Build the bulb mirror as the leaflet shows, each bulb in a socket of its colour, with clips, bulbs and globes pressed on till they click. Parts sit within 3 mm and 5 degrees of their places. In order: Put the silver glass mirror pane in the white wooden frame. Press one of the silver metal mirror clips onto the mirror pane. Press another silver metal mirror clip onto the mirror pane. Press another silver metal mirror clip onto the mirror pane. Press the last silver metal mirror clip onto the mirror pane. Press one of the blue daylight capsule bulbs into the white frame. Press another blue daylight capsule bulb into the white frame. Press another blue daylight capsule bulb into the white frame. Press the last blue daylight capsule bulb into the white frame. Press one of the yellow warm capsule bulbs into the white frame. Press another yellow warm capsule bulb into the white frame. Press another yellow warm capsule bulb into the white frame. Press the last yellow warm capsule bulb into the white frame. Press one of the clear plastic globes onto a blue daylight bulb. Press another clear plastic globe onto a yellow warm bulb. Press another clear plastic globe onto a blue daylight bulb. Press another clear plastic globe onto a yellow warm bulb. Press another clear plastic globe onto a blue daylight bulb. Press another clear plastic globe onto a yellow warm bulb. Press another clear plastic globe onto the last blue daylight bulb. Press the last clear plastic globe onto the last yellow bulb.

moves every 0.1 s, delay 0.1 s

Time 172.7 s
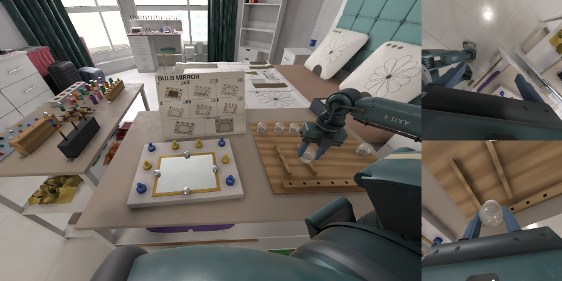C542 R585608345500600500598500479045e624542281 L397564258500600500450500587110e372529189 E474542

R443500492500496500500
R444500491500496501500
R444500491499496501500
R443500491499496501500
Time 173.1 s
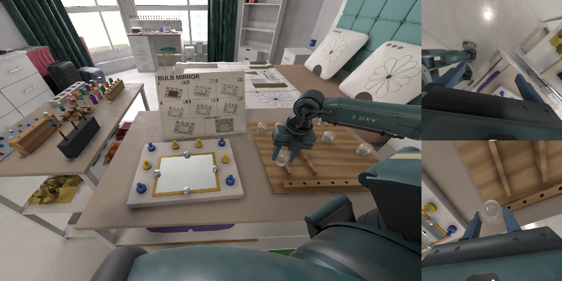C542 R561608342500600500599500485045e619542293 L397564258500600500450500587110e372529189 E474542

R443500491500497500500
R443500491500497500500
R444500491499496501500
R444500491499496501500e461496539
